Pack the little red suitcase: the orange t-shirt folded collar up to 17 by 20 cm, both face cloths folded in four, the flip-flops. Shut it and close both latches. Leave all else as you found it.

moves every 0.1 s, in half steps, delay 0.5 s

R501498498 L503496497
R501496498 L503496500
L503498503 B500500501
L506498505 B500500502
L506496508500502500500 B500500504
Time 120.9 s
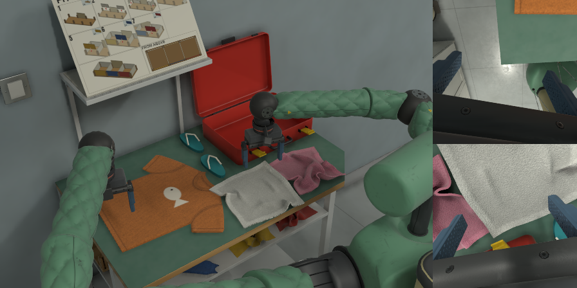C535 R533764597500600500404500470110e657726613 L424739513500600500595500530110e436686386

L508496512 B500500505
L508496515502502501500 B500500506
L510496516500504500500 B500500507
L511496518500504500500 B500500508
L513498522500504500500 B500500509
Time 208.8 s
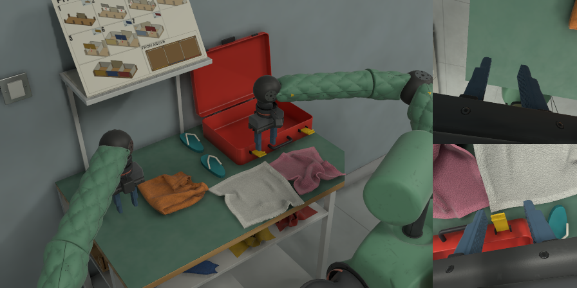C535 R536757610500600500417500445050e661714625 L429752529500600501583499555037e418716404

hold
hold
L504496498
L506496500
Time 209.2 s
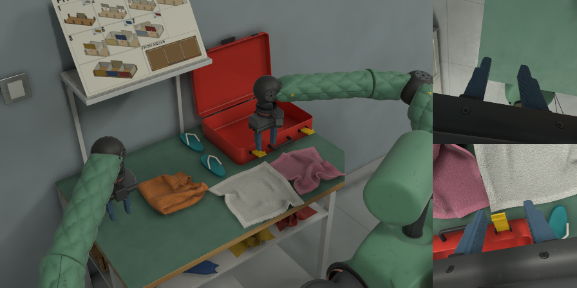C535 R536757610500600500417500445050e662714625 L427752526500600500583500555037e419718401

hold
hold
L503496500
hold
R498498499500504500500
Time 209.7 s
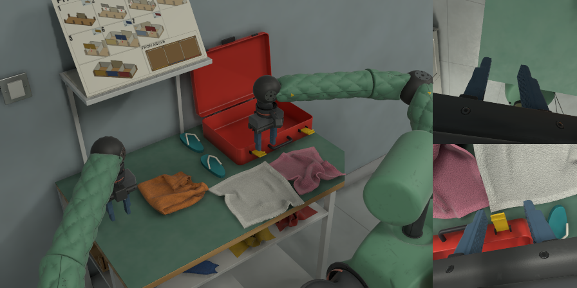C535 R536757610500600500417500445050e661714625 L427752525500600500583500555037e419718401

R494498498500510500500
R485498496500520500500 L504498501502500501500
R477498493500530500500 L506500502
R471498494500536500500 L507500504502500501500
R471498494502536501500 L507500504503500503500
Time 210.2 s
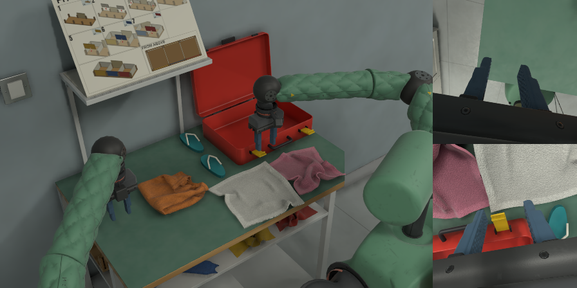C535 R536757610500600500417500445050e661714625 L427752525500600500583500555037e419718401

R471498494502536501497 L507500504
R470498493500538500500 L507500504
R470500493499538502500e457492498 L506500505502500501500
R468502494499538502500e460492498 L508500506
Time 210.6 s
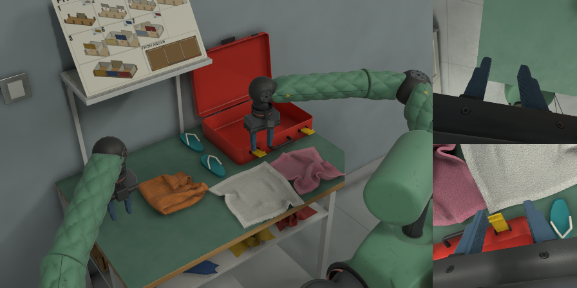C535 R531758609500600500407500463050e656714625 L428752526500600501583500555037e419718401

R471500494502536501500e457498498 L509500505503500503503
R470500495500538500500e457500498 L509502505
R468500494500538500500e457502498 L508502506503500503500
R468500494500538500500e456500497 L508502506
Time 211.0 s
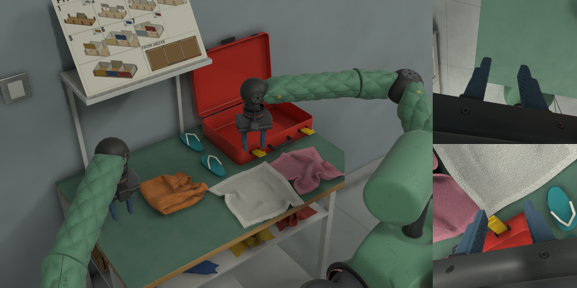C535 R524758608500600500401500489047e650712625 L429753527498600502583500555037e419718401

R468500494502536501497 L508500506502500501500
R468500494502536501500 L509500508503500500500
R470500495500536500500 L509502508504500501500
R468500494500538500500 L509502508
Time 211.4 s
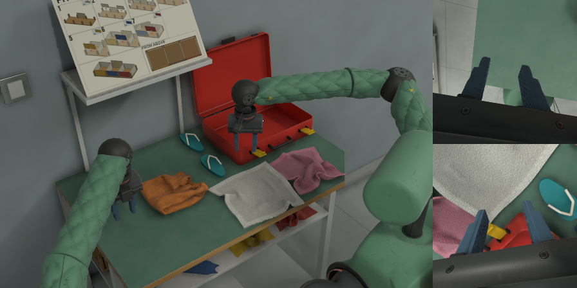C535 R518759607500600500401500512047e645710624 L430754528497600504583500555040e419718402

R468502494502538501500 L509502508
R467502493502538501500 L509502508502500501500
R470502495499536502500 L510504506503500503500
R468500494499536502500 L512502508
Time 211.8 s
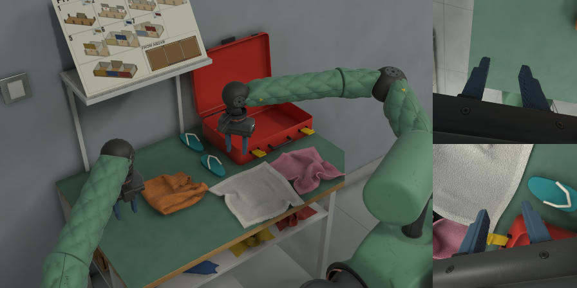C535 R511759606500600501408500538044e637709623 L431755530497600505583500555040e419718402

R467502496500536500497 L511502509502500501500e499492517
R467502496500536500500 L509502511502500501500e499492517
R467502496502538501500e455496488 L509502508503500503503e497500513
R468500494502538501500 L509504508503500503500
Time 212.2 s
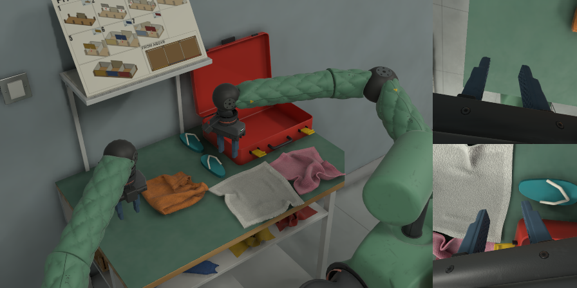C535 R503760605500600500424500565044e628708622 L432757532496600507583500555040e418719403

R475498495500528500500 L508502506
R488500498500514500500 L505498504502500501500
L504496501
hold
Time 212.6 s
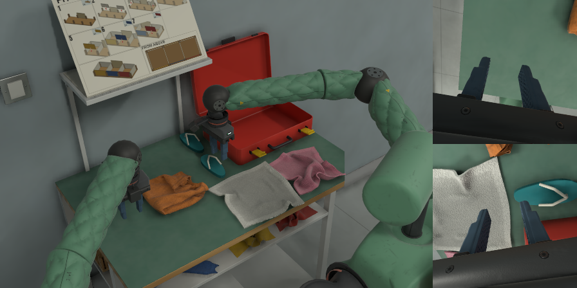C535 R496761604501600500441500581041e623708621 L434758534495600508583500555040e418717405

hold
hold
hold
R488500498500516500500 L505500504502500501500
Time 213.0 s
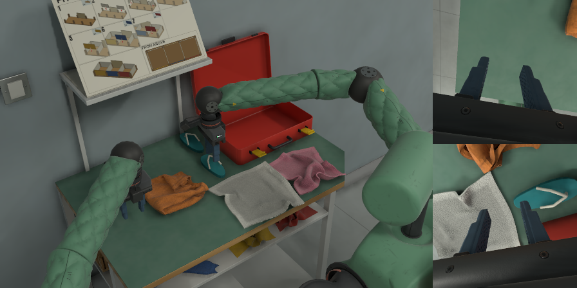C535 R492762604501600500455500589041e618706619 L434759535494599510583500555043e418718405

R476502498500530500500 L509502508
R467504498500536500500 L509502511503500503500
R470502501500538500500 L509502511
R469502500502538501500 L512502510503500503500
R469502500502538501500 L514504512
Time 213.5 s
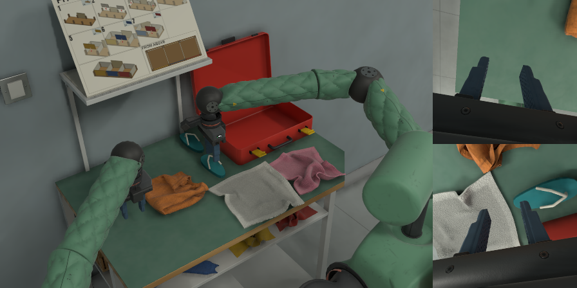C535 R492762604501600500456500590041e617706619 L434759535494599510583500555043e418718405

R469504500499536502500 L512504513503500503500
R467504501499538502500 L511504515504500501500
R469504503502538501500 L511504515504500501500
R467504498502538501500 L512502513503500503500
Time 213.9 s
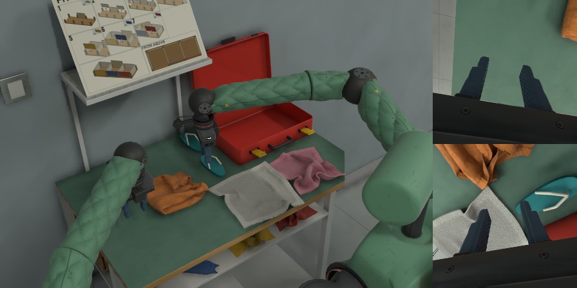C535 R486763604501600500477500597041e611706617 L436760537492599511583500555043e418718407

R467504498500538500500e452504480 L512502513503500503500
R466506500500536500500 L511504515503500503500
R464504499500536500500 L513506516
R463506497502536501500 L514508517503500503500
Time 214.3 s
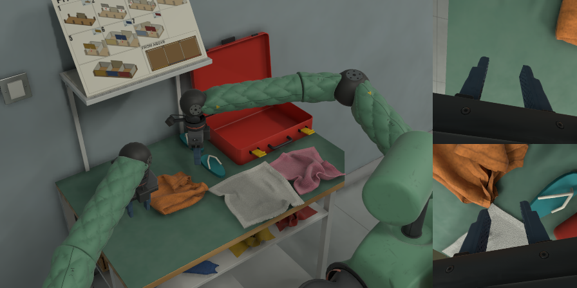C535 R478764604501600500508500600041e603706614 L438762540491599514583500555043e418718409

R461508496502538501500 L514508520
R460508495500538500500 L514508520503500503500e498498527
R460508492500538500500 L513508522503500503500e498498527
R458508491502536501500 L513510522504500501500e498502527
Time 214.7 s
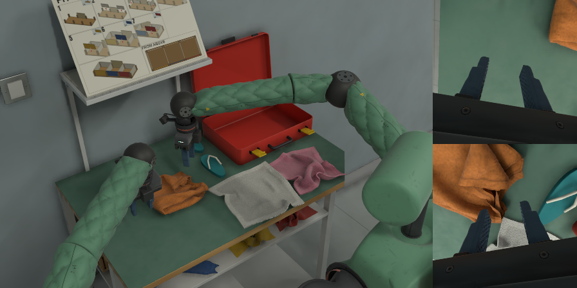C535 R471766604501600500531500595041e598705612 L439763542490598516583500555043e417718411

R455508488502536501500 L515512523504500501500
R452510486500536500500 L518512526504500501500
R447512482504528495500 L518516531507500498500
R443514481508518491500 L517520538512500495500
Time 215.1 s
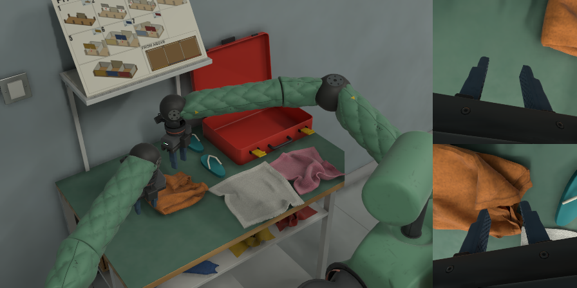C535 R461768603501600500558500581041e587706606 L442765547488598518583500555043e417717416

R432518472512512486500 L517526551516500490500
R428520465513508485500 L518532560518498489500
R438518468510504488500 L514528554516498490500
R457514477508504491500 L513520540512500492500e498516521
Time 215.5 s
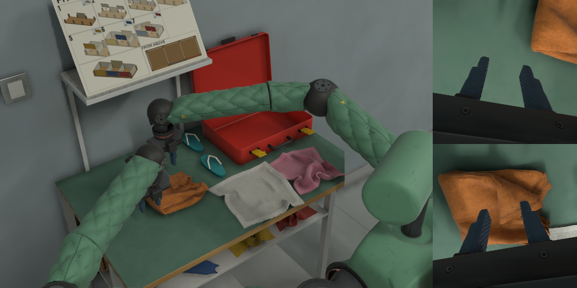C535 R451771601501600500577499563041e576708600 L445769552488597520583499555043e417718420

R479504488 L509508523
L506498508503500500500
hold
hold
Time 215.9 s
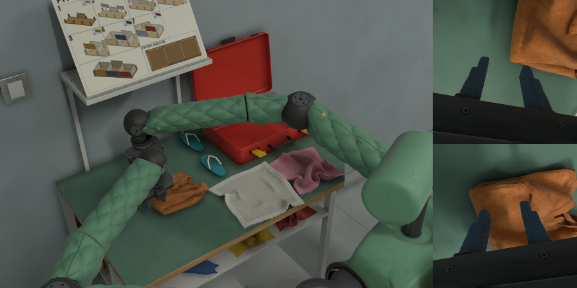C535 R436776595512599507582487556041e556711583 L448775563494595530582487556043e416722426

hold
hold
L500498500
hold
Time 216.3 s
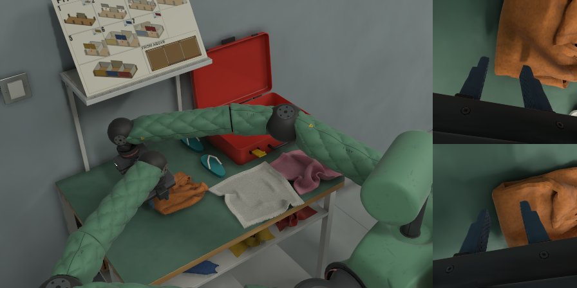C535 R432777593515598509582483555041e551713579 L449777568496594534582483555043e416722427

R504496498
hold
hold
hold
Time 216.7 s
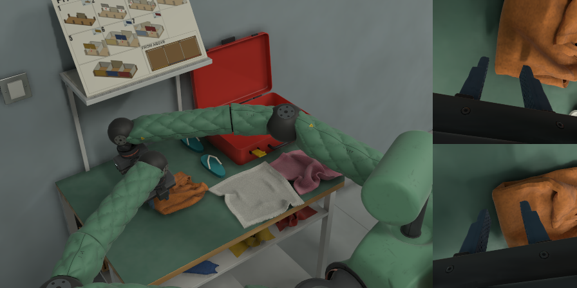C535 R432777593515598509582483555041e551713579 L448778567496594535582483555043e416723427

R504504501 L504502501
R507514501 L505510504
R509524502 L505518507
R510530503 L506524508
R507534501 L507528504
R506534500 L506530500
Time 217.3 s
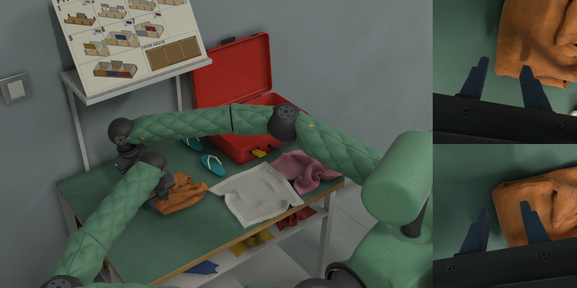C535 R432777593515598509582483555041e551713579 L448778567496594535582483555043e416723427

R504526498 L501526498
R504516498 L501518498
R504508498 L503510500
R503502500
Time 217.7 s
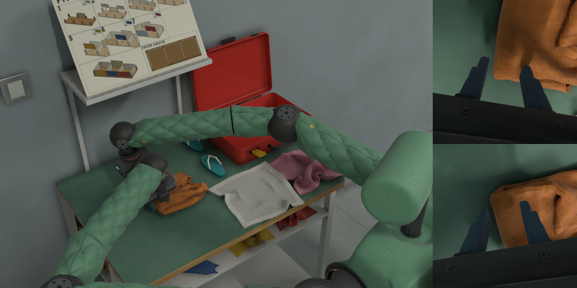C535 R433782593515598509582483555041e552715580 L449781569496594535582483555043e416724429

hold
hold
hold
R506498500 L504496501
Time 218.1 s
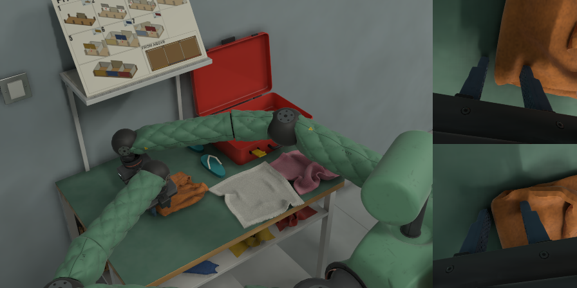C535 R433788593515598509582483555041e552718581 L449788569496594535582483555043e416727429

R507498501500500500494 L504496501500500500492
R507496501 L507496501
R507496501500500500492 L507496501500500500489
R507496501 L507496504
R507496504502500501492 L506496502500500500490e501498511
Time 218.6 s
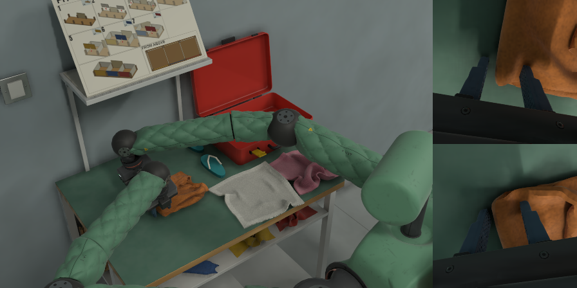C535 R433789593515598509582483555041e552718581 L449788569496594535582483555043e416727429

R507496504 L507496504500500500490
R509498502500500500493 L509496502500500500494
R507498501
R506498502500500500494 L506498502500500500494
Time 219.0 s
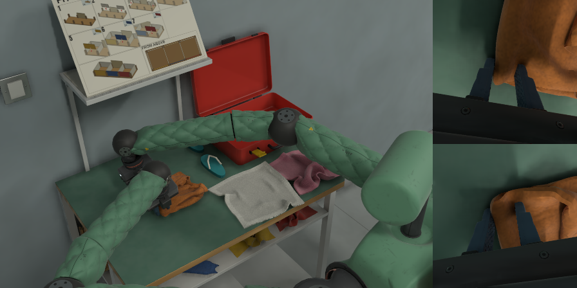C535 R434789594515598509582482555028e552718582 L450788569497594535582483555028e416727430

R507496504 L507496504
R509498502 L507496504
hold
R504498501
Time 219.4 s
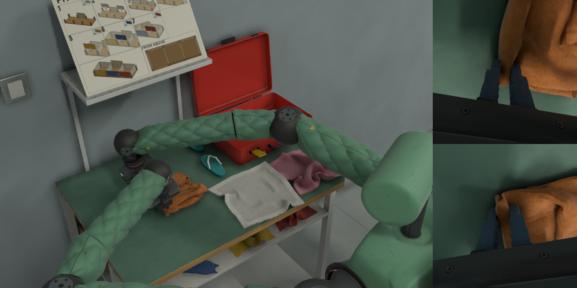C535 R435788594515598509582482555014e553718582 L451788570497594535582482555014e416726431

R504498501500500500495 L504498498
R504498501500500500495
hold
L504496501
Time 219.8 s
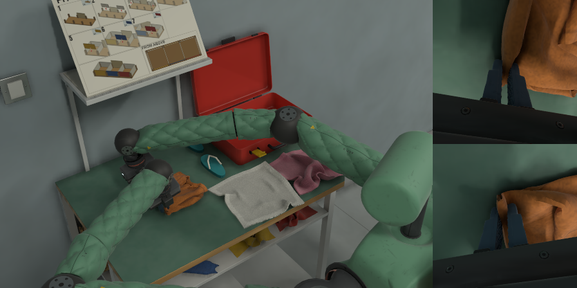C535 R435788595515598509582482555009e554718583 L452788570497594535582482555009e416726431

hold
hold
hold
hold
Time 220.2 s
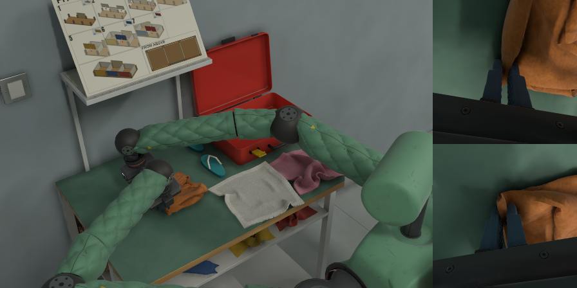C535 R435788595515598509582482555007e554718583 L452788570497594535582482555009e416726431

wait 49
L504498501
hold
R504498501
hold
hold
hold
hold
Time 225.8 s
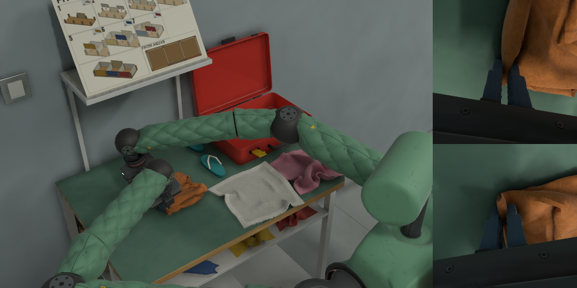C535 R435788595515598509582482555007e554718583 L452788571497594535582482555009e416726432

R508486496499500502500 L507486495499500502500
R514472493499500504500 L512472492499500504500
R522454490496500507500 L520454488498500506500
R526442485494500508500 L526444488496500507500
R530438486495500506500 L530442486494500508500e504470517
R531440485495500506500 L530442486494500508500
R533442486495500506500 L532444487495500506500
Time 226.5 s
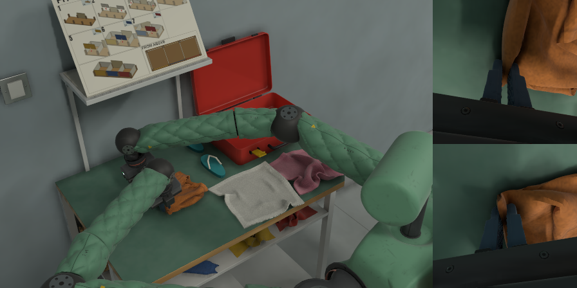C535 R436787595515599509582483555007e554717584 L453786570496594534582483555009e416726432

R536444489495500506500 L536444489495500506500
R539444488495500506500 L540446490495500506500
R542446488495500506500e531480519 L543444489496500507500
R542444491495500506500e534480518 L543444489496500507500
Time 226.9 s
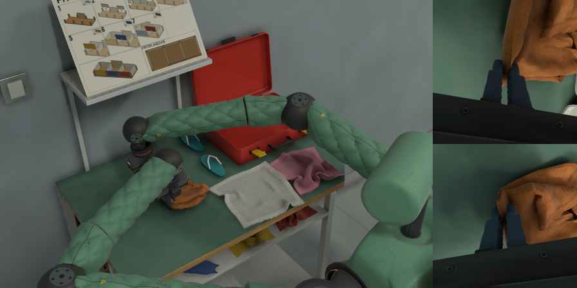C535 R442775592509599506583489556007e564708591 L458774567491595531583490555009e417718433

R540444490495500506500e533482517 L540444490495502506500
R542444491496502505500 L539446491496502505500
R541444492497504503500 L539446491497502503500
R541444492499504502500 L539444491499504502500e509476518
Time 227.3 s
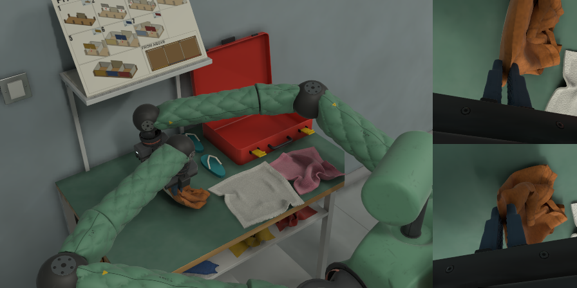C535 R449764589504600503583495556007e574701597 L466763565487595528583495556009e418713437

R541444495499504502500 L538442493499506502500e508474515
R541442495499506502500 L535444493500506500500e508476512
R541444495500506500500 L535444493500506500500
R541444495500506500500 L535444493500506500500
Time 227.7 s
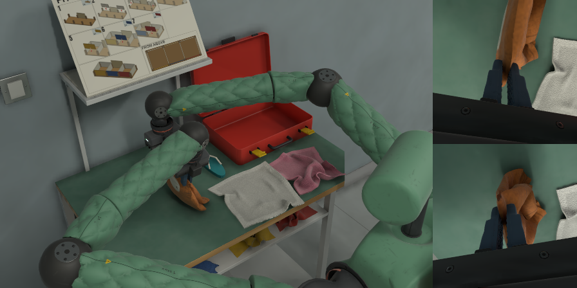C535 R456754588501600500583499555007e581696600 L473754564483595526583499555009e419707440

R539446497500506500500 L534444494500506500500
R533454499500506500500 L527454496500504500500
R524464499 L521464497500504500500
R514480499 L511482496
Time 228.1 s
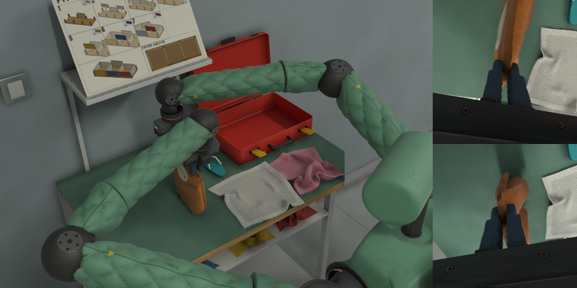C535 R465741587500600500586500552007e591688603 L481741562484595527586500551009e422699442

hold
L503498500
hold
hold
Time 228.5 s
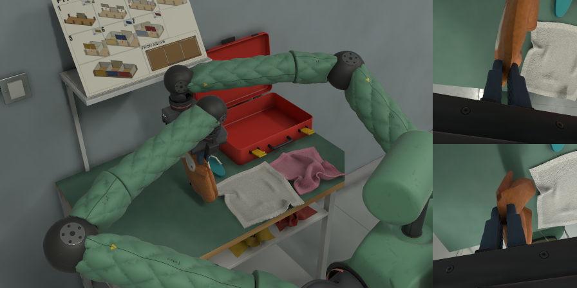C535 R471733586500600500587500549007e596684603 L486733561485595527587500549009e423696444

L504496498
R506496500 L504496498
L504496498
R503496500 L504496498
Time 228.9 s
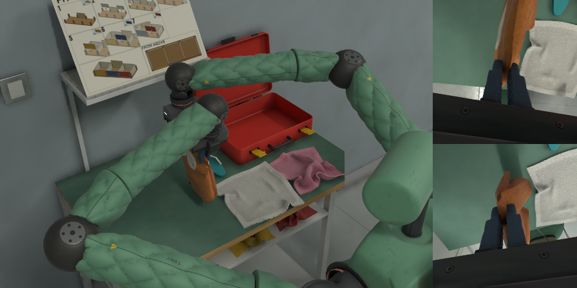C535 R472732586501600500587499549007e598683603 L486732561485595527588500548009e423695444

R503496500
hold
hold
hold
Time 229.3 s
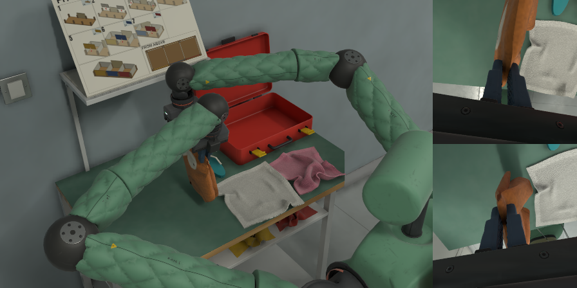C535 R472732587500600500587500549007e598683604 L487732561485595527588500548009e423695444

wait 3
R515490507499508502500 L509492505500506500500
R533484517499516502500 L517486511500514500500
R552478531500524500500 L529478522500524500500e506496526
R563476537500528500500 L538476527500530500500
R569476543500532500500 L538474530500532500500
R569478543500534500500 L537478534500532500500
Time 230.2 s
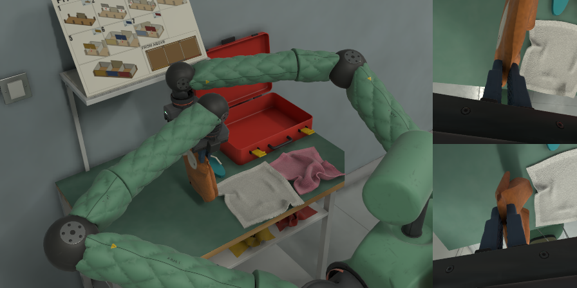C535 R473731587500600500588500547007e599683604 L487731561486595527588500547009e423695444

R569482543500534500500 L537482537500532500500
R572484542500534500500e556494514 L539486538502532501500
R572488542499532502500e559496514 L540488536502532501500
R573486544500532503500 L542488541500532503500
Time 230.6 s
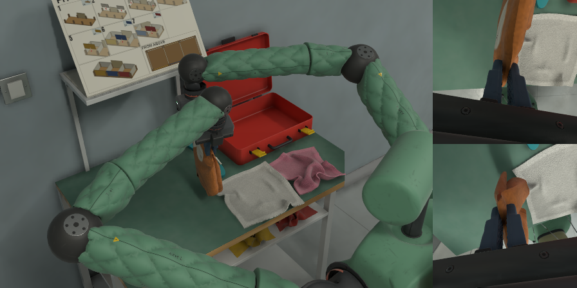C535 R483728593500600500595500532007e607681606 L492728566491595529595500531009e425693448

R575488545500532503500 L541488545500532503500e517500557
R575490548500532503500 L542490549502532504500
R575492548500532503500 L541492551502532504500
R573492546500532503500 L544492553500532503500
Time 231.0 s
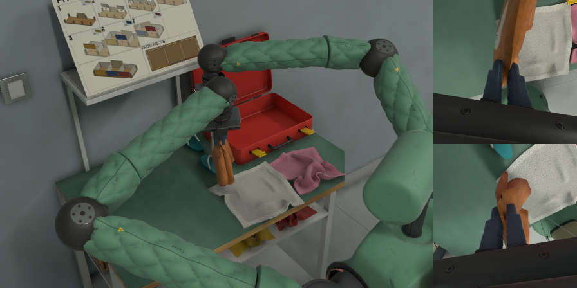C535 R499725604499600500600501506007e626677610 L500725574498595531600500506008e427693459

R575492545500532503500 L541494553500530503500
R572494545500530503500 L541494553502530504500e525510566
R573494546502530501500 L543494557503530503500e530508567
R571494547503528503500 L543494560503528503500e533508570
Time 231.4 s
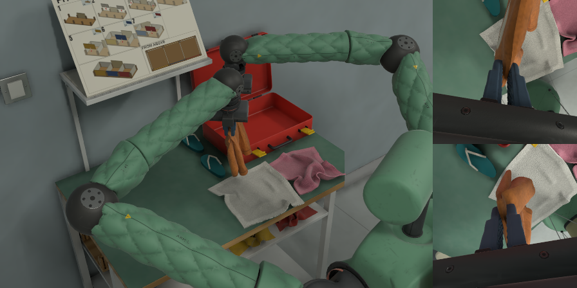C535 R512723612497600500599503486007e638677612 L508723583502595531599502486008e430692466

R568494550502526504500 L542494562505526504500e534512571
R568494553502524504500 L544494566505524504500e540508573
R567496557505524504500 L546496570503522505500
R566494561505524504500e548514499 L546496576503522505500
